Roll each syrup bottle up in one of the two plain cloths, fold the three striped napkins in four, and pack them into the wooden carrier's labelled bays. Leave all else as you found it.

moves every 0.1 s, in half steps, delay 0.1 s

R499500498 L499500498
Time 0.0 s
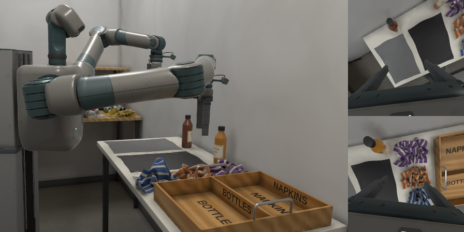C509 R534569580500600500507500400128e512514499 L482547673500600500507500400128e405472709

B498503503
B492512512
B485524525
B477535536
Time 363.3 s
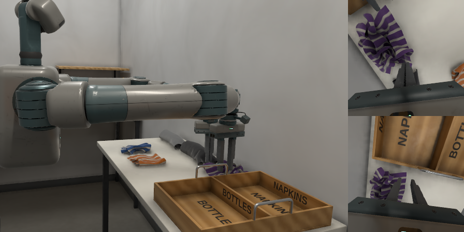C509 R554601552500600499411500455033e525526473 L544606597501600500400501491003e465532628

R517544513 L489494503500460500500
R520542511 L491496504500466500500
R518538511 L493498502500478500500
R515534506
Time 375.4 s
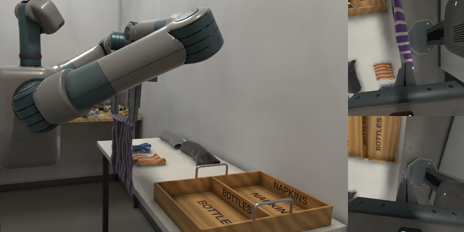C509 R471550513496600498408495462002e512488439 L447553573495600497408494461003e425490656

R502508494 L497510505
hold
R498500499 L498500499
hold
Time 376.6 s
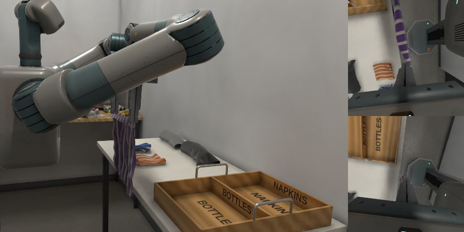C509 R472551513496600498408495462002e512488439 L447553574495600497408494461003e425490656

R496514499 L496516499502500501500
R496528501 L497532497
R498544501498500501500 L497550497
R501554504 L502558501
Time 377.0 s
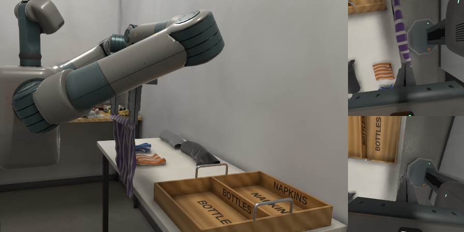C509 R471552513496600498408495462002e513489439 L447555573495600498408495461003e426491656

R513560507 L511564505
R524564511 L524566511
R538558514502500499500 L538558514502500499500
R549550519503500497500e512536501 L551550520503500497500
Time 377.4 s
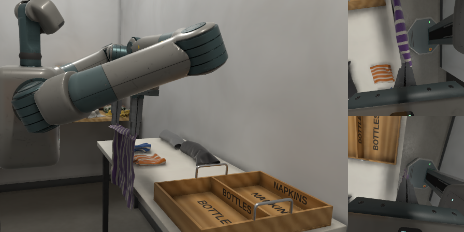C509 R474563515495600497408494462002e517498442 L449567575495600498408494461003e430500657

R558542524 L558540524
R562534525501500496500 L561536527501500496500
R564532525 L563532527e502524507
R564528525 L563530527e505524503
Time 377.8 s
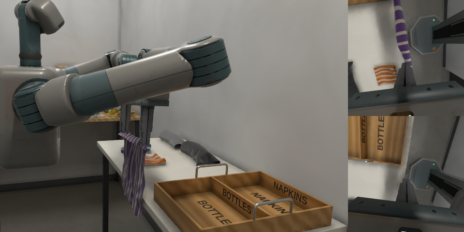C509 R484570519496600498408495461002e519503442 L459574579496600499408496461003e432506658

R564528525 L564526525
R566526526 L563526527
R564528525 L563526527
R564526525 L563526527
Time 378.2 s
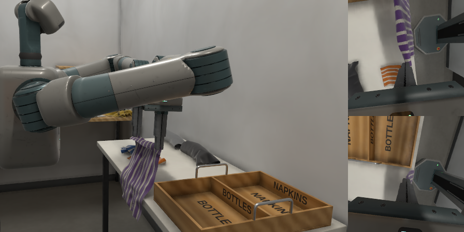C509 R495575523496600498408496462002e521508443 L470578583496600499408496461003e433510659

R564528525500500500500 L564526525500500500500
R564528525e508522519 L564528525
R564528525499500504500e508520519 L565528528499500504500
R564528525499500504500e508522525 L563530527498500506500
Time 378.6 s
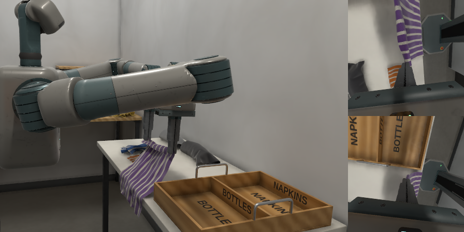C509 R506579528495600498408495461002e522512446 L481583588495600498408495461003e436515658

R564528525498500506500e508520525 L561528527498500506500
R562528525497500505500 L562528525498500506500
R560526524496500507500 L560526524497500505500
R560524524497500505500 L560524524497500505500
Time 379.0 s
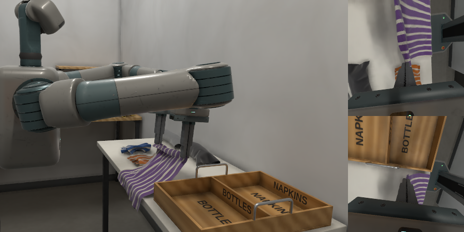C509 R517584533491600496408490461002e523516451 L492587593491600497408490461003e440519655

R562522525498500506500 L562522525498500506500e529514477
R564522525498500506500 L563520527498500506500e532514473
R566520526498500506500 L565520528498500506500e532512471
R568520526497500505500 L567522528498500506500
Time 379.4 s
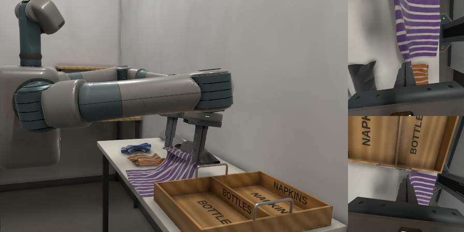C509 R527587537487599495409486462002e524518456 L502591596487599495409486462003e444521652

R568520526497500505500 L567520528499500504500
R566518526 L566518526499500504500
R560518522499500504500 L560516524499500504500
R555514521499500504500 L554514523499500504500
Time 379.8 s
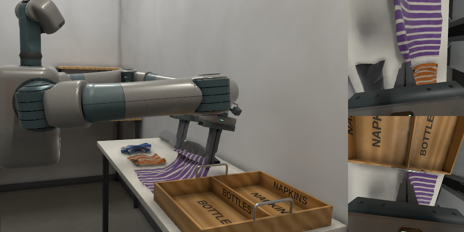C509 R540591542483598493409481462002e525522467 L515594602483598493409482462003e452525645

R545512518 L543512518
R532508513498500501500 L531508514499500502500
R517506507 L518506509
R508502502
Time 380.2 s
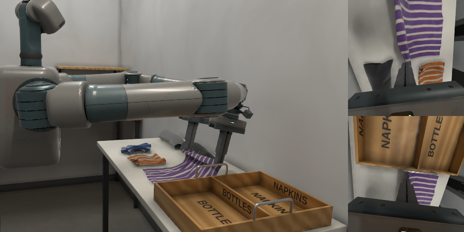C509 R547593545481598492410479462002e524524474 L522596605481598492410479462003e456527641

hold
hold
hold
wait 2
L498500501
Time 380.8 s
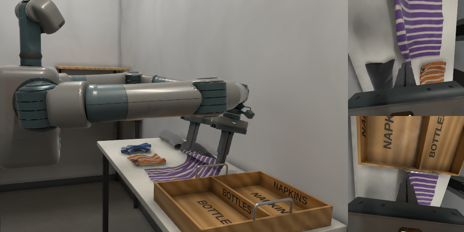C509 R548593545481598492410479462002e524524474 L523596606481598492410479462003e456527640

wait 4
R488498497 L492496498
R477496494 L483490493
R464492488 L474484489499500502500
R454492486499500502500 L467484485e488488513
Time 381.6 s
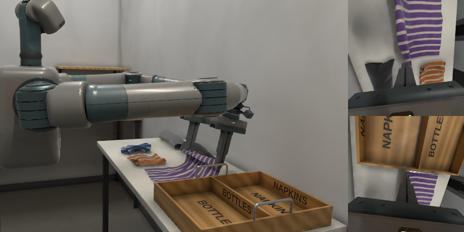C509 R546593545481598491410479462002e525524472 L522595605481598492410479462003e455526642

R451492483 L463486484e485488517
R449496482499502504500 L461488483e485488517
R447500482 L461494483499500502500e485496517
R447504482 L461502483e485502517
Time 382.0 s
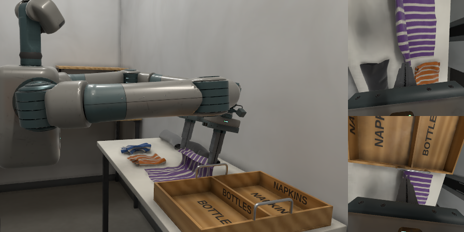C509 R539591542481598491410479463002e525523468 L516593603480598492410479462003e453524644

R449510480 L461512483498502501500e485504517
R449518480501502502500 L460518485
R449524480 L460522485
R451526481 L461524483500502500500
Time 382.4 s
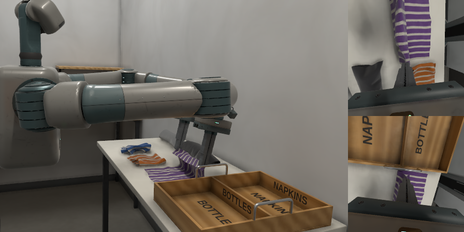C509 R529593539480598492410478463002e525524461 L509595600480598492410478463003e449525648

R453528483500502500500e500508477 L463528484
R455532484501502498500 L462530486501502498500
R458534485502502494500 L464532486502502494500
R460538485502502492500 L466534487502502492500
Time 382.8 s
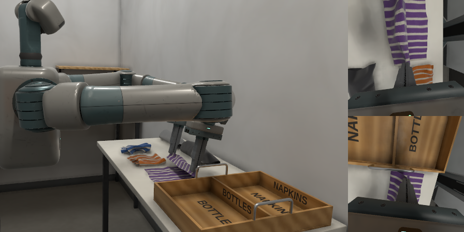C509 R522598536480598492409479464002e525526457 L503599597480598492409479464003e446527651

R462540486504502491500 L468536487503502490500
R464540488504502491500 L468536487503502490500
R466538489505502489500 L470536488505502489500
R468536487506502487500 L470534488506502487500
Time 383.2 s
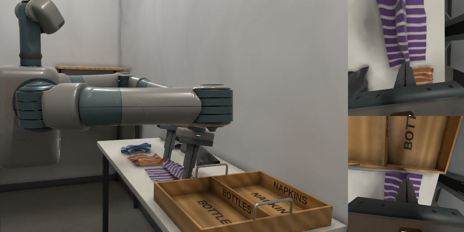C509 R516604534485599494408484465002e525528453 L499605595485599494408484465003e444529653

R468536487506502485500 L470532488506502485500
R470534488506500485500 L472530488505500483500
R473528491506500485500 L476526489504500485500
R479520492506500487500 L481520493503500488500
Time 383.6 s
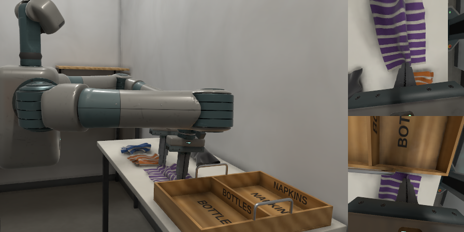C509 R511611532494600498407494465002e525531450 L493611593495600498407494465003e440532657

R487512494 L487512494502500492500
hold
hold
R498502499
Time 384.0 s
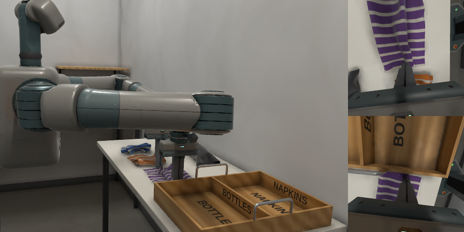C509 R509613531499600500406499465002e524531448 L492613592499600499406499465003e439532658

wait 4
R500502500
hold
hold
R498502499
hold
hold
R498502499 L500502500
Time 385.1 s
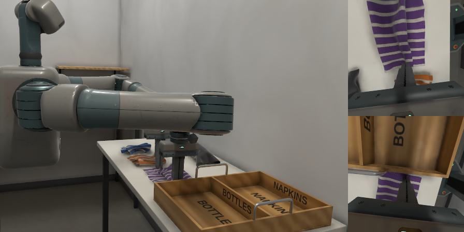C509 R509613531499600500406499465002e524531449 L492613592499600499406499465003e439532658

L500504500
hold
R498504499 L498506499
hold
hold
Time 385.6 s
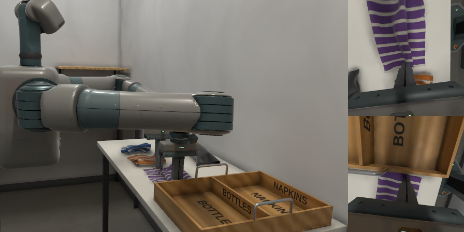C509 R509613531499600500406499465002e524531449 L492613592499600499406499465003e439532658

R496502499501500498511 L496502499502500501511
R491502496 L490502497
R489502495500500500513 L489502495500500500506
R489502495 L489500495
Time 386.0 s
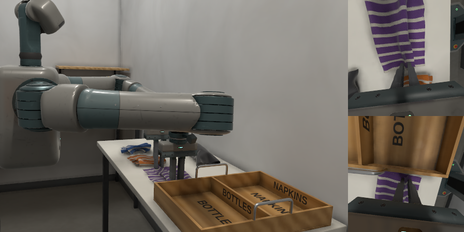C509 R508613530499600500406499465017e524531448 L491613592499600500406499465017e439532658

R490502497500500500504 L490500497500500500504
R492502498 L492502498
R494504498 L494502498
hold
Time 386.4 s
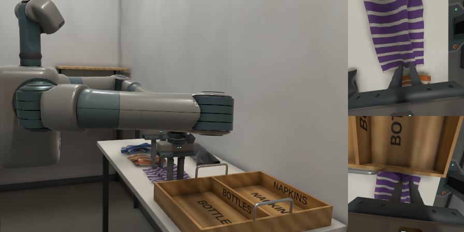C509 R507613530499600500406500465021e524532448 L490613592499600500406499465021e439533658

L496502499
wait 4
L498504499
R497502497500500500504 L499504498500500500504
R495502497 L497504497
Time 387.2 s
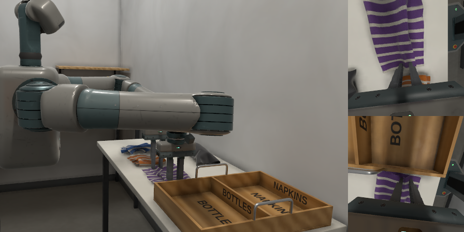C509 R507613530500600500406500465023e524532448 L489613592499600500406499465023e439533658

R495504497500500500506 L495504497500500500507
R494504498 L492504498
R492504498499500502503 L492506498500500500503
L492504498
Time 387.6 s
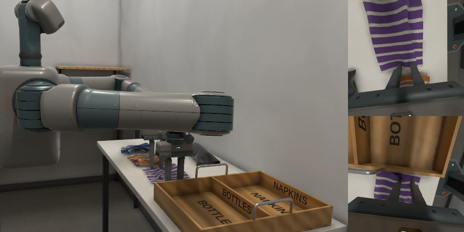C509 R506613530500600500406500465032e524532448 L489613591499600500406499465033e438533658

R492502498500500500503 L492504498500500500504
L492504498
R494504498500500500503 L492506498500500500504
R493504496 L493504496
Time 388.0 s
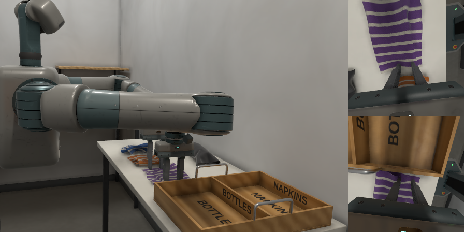C509 R505613530500600500406500465038e524532448 L488613591500600500407500464041e438533658

hold
hold
L496504499
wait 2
R498484501500498500503 L498486499500498500503
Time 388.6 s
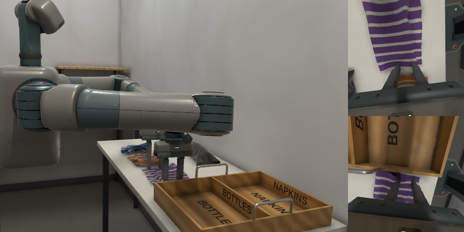C509 R505613529499600500406500465038e524532448 L487613591500600500407500465041e438533658

R498464501500496500505 L498468501500496500505
R499450504500492500500 L499450504500496500500
R500448506500488500503 L500442508500496500504
R499454510500482500500 L499442518
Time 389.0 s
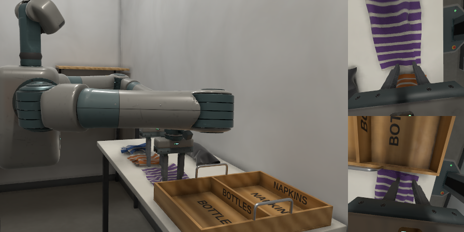C509 R505607530499600500407499462046e524528448 L487608591499600500407499463050e437529659

R501462513500476500503 L500442533500498500503
R500466516500468500500 L497442551
R499468518500462500503 L498442564500500500504
R499472520500458500500 L497442574
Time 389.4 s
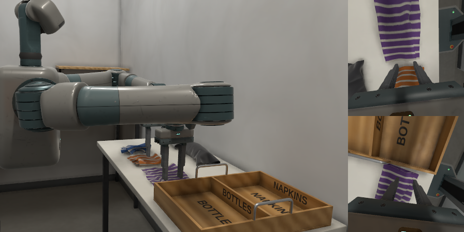C509 R505601532499600500414499449052e524524450 L487597597500600500408500462057e431524663

R500476523500456500503 L497446580500500500503e447470529
R500482525500456500500 L499450582
R500488525500456500503e501488527 L498454584502500501504
R500494525501456498500 L499458582
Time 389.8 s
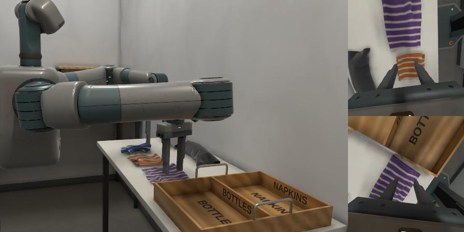C509 R505597535499600500428499431055e524523453 L487589609500600499408499462060e424520666

R497498526500456500504 L501460581502500501504
R496502530500456500500 L503462582501500498500
R496502532500458500503 L505464584501500496504
R497504534500458500500 L506464586
